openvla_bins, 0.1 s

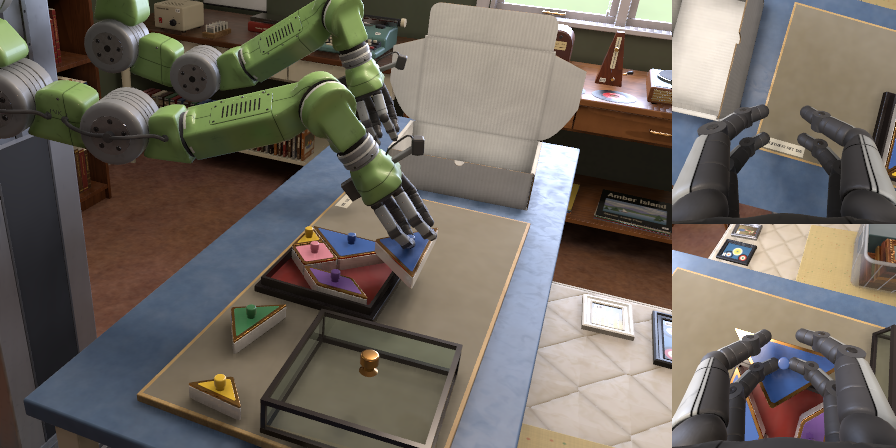R 129 12 1058, 59 73 35, -4 46 -89, 26, tips 18 -21 147, 18 21 147, -18 12 145, -18 -13 145. L 99 -183 1353, 38 85 37, -14 45 -88, 34, tips 18 25 146, 18 -25 147, -18 -25 147, -18 25 147. Base. Camera 620, 6 -88 -46

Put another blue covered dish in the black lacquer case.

117 128 131 128 130 129 53 128 128 128 128 128 128 128 128 128 128 128 128 128 128 128 128 128 128 69 128 128 128 128 128 128 128 128 128 128 128 128 128 128 128
